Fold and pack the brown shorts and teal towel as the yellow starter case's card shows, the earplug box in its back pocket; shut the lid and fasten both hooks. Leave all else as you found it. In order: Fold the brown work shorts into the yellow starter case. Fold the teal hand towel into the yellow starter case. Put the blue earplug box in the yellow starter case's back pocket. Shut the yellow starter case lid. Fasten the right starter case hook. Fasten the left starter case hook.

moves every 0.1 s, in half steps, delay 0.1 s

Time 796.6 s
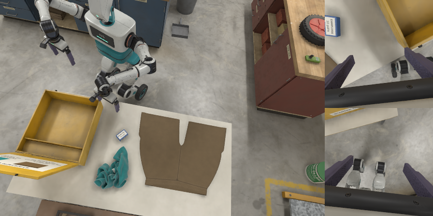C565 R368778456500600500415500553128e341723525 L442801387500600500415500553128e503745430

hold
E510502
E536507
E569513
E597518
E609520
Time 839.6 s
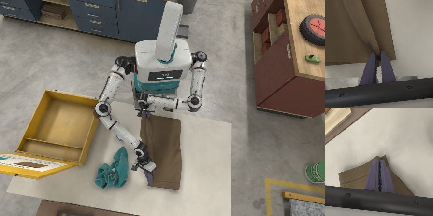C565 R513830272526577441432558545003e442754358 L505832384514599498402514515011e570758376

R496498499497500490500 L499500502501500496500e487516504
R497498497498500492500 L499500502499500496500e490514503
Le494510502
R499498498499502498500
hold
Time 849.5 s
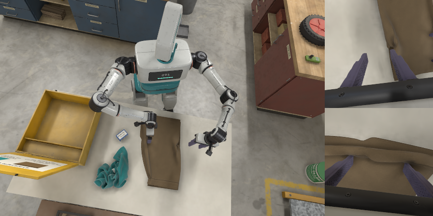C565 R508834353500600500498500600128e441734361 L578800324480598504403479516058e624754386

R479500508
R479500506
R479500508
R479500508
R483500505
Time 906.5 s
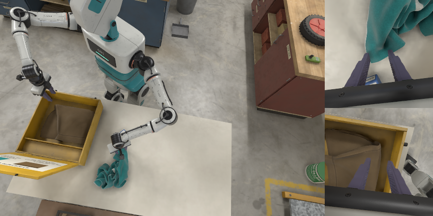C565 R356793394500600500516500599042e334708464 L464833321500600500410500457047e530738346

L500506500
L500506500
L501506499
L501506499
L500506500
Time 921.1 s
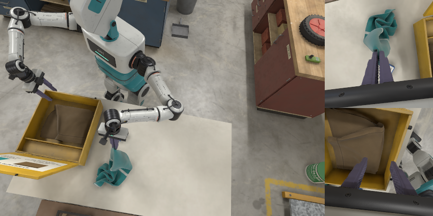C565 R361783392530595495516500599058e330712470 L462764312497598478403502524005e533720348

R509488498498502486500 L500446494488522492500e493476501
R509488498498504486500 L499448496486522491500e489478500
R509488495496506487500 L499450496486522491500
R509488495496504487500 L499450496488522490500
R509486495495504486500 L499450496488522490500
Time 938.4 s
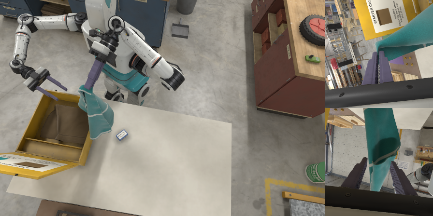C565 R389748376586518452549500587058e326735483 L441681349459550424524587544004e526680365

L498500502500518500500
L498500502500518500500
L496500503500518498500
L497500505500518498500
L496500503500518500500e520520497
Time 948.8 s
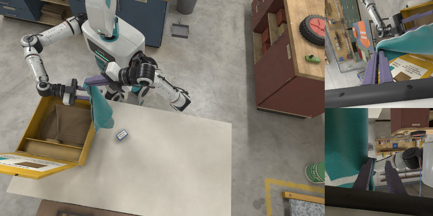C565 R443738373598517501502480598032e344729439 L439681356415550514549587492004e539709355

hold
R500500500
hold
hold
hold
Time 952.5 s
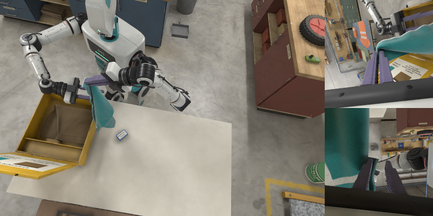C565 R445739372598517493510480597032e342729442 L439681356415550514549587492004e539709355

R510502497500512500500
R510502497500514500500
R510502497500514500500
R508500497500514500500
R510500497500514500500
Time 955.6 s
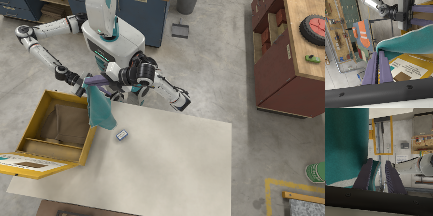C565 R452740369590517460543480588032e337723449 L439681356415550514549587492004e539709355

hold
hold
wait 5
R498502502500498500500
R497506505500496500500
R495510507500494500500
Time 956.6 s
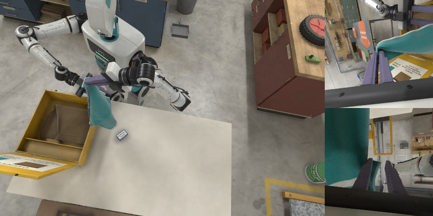C565 R451740370590517460542480588032e337723449 L439681356415550514549587492004e539709355

R493512509500492500500
R493514511500488500500
R494516513500486500500
R492516513502488500500e500510500
R490514514500488500500 Le505496503
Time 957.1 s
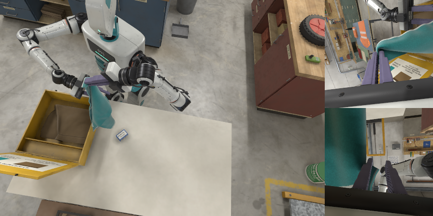C565 R450744372594517470533479592032e337728449 L439681356415550514549587492004e539709355

R490512514496488499500
R492512513492490499500
R491512511488492500500
R491510511486492500500
R491510511486492498500
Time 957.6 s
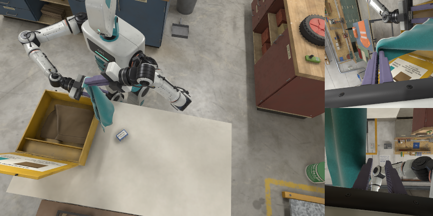C565 R447747376596515478524486596032e336733450 L439681356415550514549587492004e540708355

R489508510486492498500
R489506510488492498500
R493504509490494499500
R495502507490494499500
R497502505
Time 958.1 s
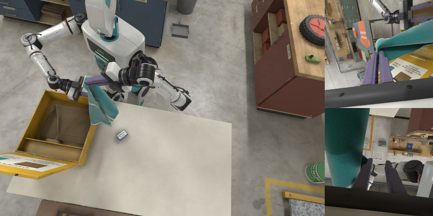C565 R444749379598511483518498598032e336740452 L439681356415550514549587492004e540708355

R498502500498498500500
R500500500
hold
hold
hold
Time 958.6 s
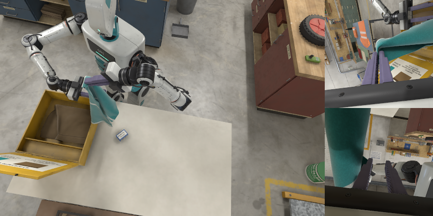C565 R444749379598511484516500599032e336741452 L439681356415550514549587492004e540708355

hold
hold
hold
hold
hold
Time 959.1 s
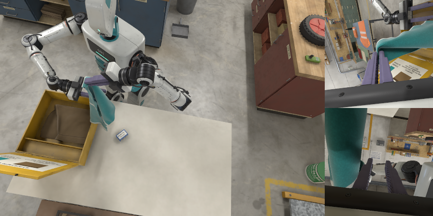C565 R444749379598511484516500599032e336741452 L439681356415550514549587492004e540708355

hold
hold
hold
hold
hold
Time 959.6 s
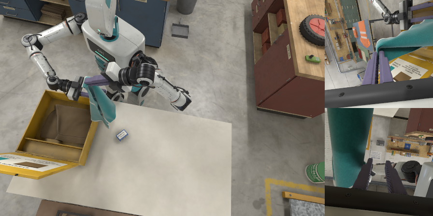C565 R444749379598511484516500599032e336741452 L439681356415550514549587492004e540708355

hold
hold
hold
hold
hold
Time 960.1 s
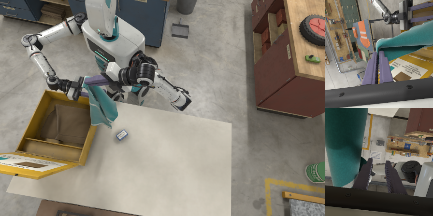C565 R444749379598511484516500599032e336741452 L439681356415550514549587492004e540708355

hold
hold
hold
hold
hold
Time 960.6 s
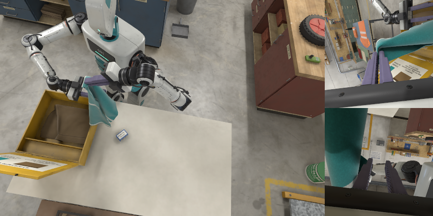C565 R444749379598511484516500599032e336741452 L439681356415550514549587492004e540708355

hold
hold
hold
hold
hold
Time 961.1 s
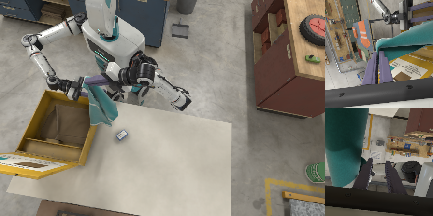C565 R444749379598511484516500599032e336741452 L439681356415550514549587492004e540708355

hold
hold
hold
hold
hold
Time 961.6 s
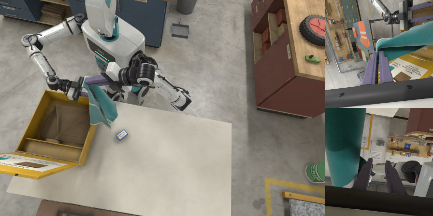C565 R444749379598511484516500599032e336741452 L439681356415550514549587492004e540708355

hold
hold
hold
hold
hold
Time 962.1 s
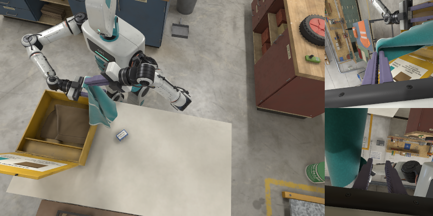C565 R444749379598511484516500599032e336741452 L439681356415550514549587492004e540708355

hold
hold
hold
hold
hold
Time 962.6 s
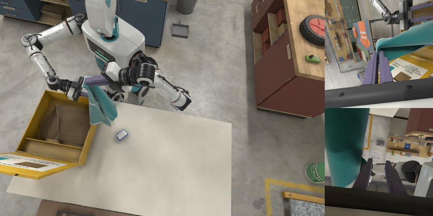C565 R444749379598511484516500599032e336741452 L439681356415550514549587492004e540708355

hold
hold
hold
hold
hold
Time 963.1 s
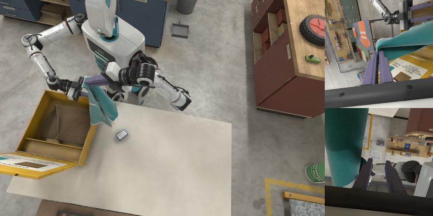C565 R444749379598511484516500599032e336741452 L439681356415550514549587492004e540708355

hold
hold
hold
hold
hold
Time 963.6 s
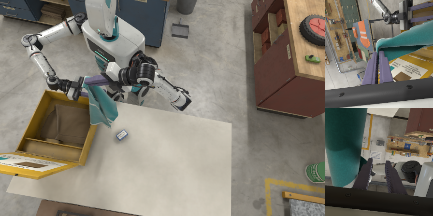C565 R444749379598511484516500599032e336741452 L439681356415550514549587492004e540708355

hold
hold
hold
hold
hold
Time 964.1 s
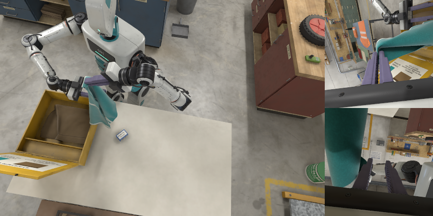C565 R444749379598511484516500599032e336741452 L439681356415550514549587492004e540708355

hold
hold
hold
hold
hold
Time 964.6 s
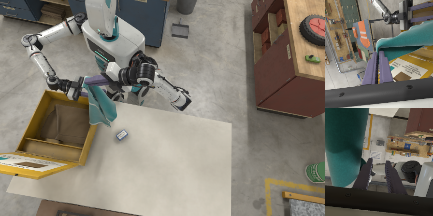C565 R444749379598511484516500599032e336741452 L439681356415550514549587492004e540708355

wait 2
R500500498
R497500496
R497500494
R497498492
R497498490
R494498489
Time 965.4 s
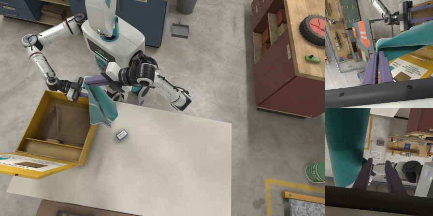C565 R444749378598510484516500599032e336741451 L439681356415550514549587492004e540708355

R494498489
R494498489
R494498489
R494498489
R494498489
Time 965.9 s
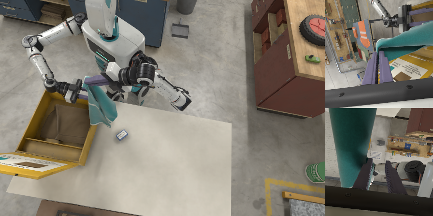C565 R442749374598511484516500599032e337741450 L439681356415550514549587492004e540708355

R494498489
R495498491498502500500
R495500491
R497500492
R499500496
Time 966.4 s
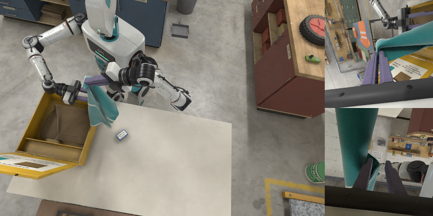C565 R440748371598510483517500599032e338741449 L439681356415550514549587492004e540708355

R500500498
hold
hold
hold
hold
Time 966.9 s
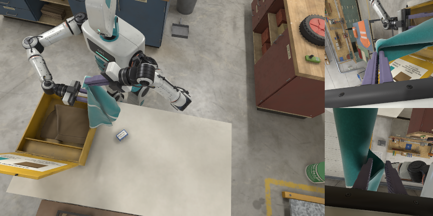C565 R440748371598510483517500599032e338741448 L439681356415550514549587492004e540708355

hold
hold
hold
hold
hold
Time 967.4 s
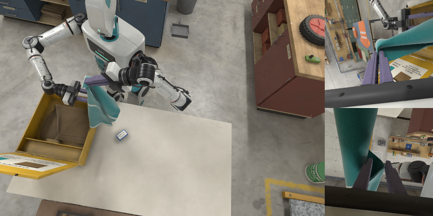C565 R440748371598510483517500599032e338741448 L439681356415550514549587492004e540708355

hold
hold
hold
hold
hold
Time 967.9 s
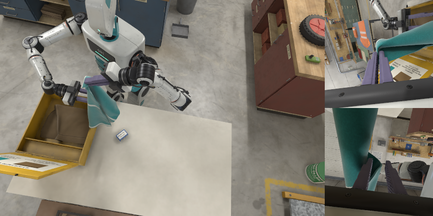C565 R440748371598510483517500599032e338741448 L439681356415550514549587492004e540708355

hold
hold
hold
hold
hold
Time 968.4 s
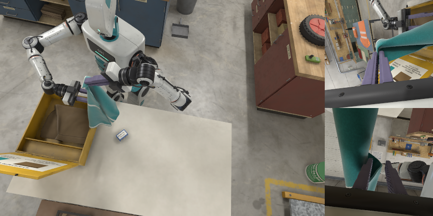C565 R440748371598510483517500599032e338741448 L439681356415550514549587492004e540708355

hold
hold
hold
hold
hold
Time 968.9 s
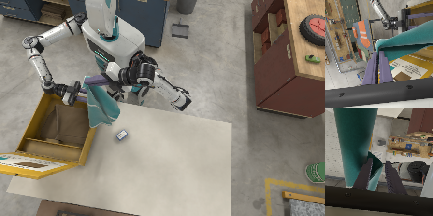C565 R440748371598510483517500599032e338741448 L439681356415550514549587492004e540708355

hold
hold
hold
hold
hold
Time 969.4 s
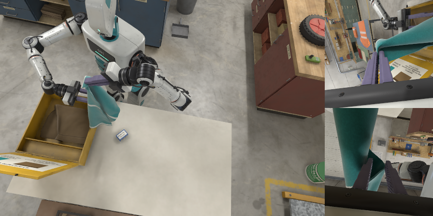C565 R440748371598510483517500599032e338741448 L439681356415550514549587492004e540708355

hold
R502500500500498498500
R504500499499498496500
R504502499499498494500
R506502499501496490500
R508500499500496488500
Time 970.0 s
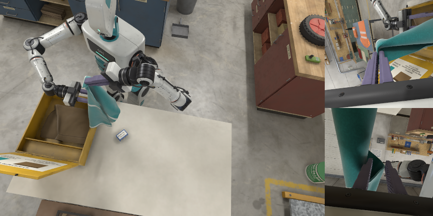C565 R441748371599507485515500599032e339743447 L439681356415550514549587492004e540708355

R508500499498496488500
R508498499498496488500
R506498499498494488500
R506498499498494488500
R506498499498496488500
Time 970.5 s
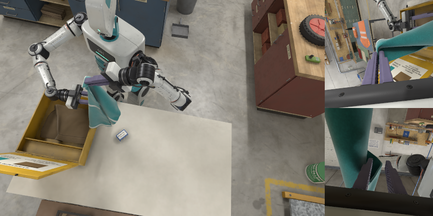C565 R443748370599495490510500600032e343750445 L439681356415550514549587492004e540708355

R504498499498496488500
R502496500498494488500
R500496500499496490500
R500496500499498494500
R500494502
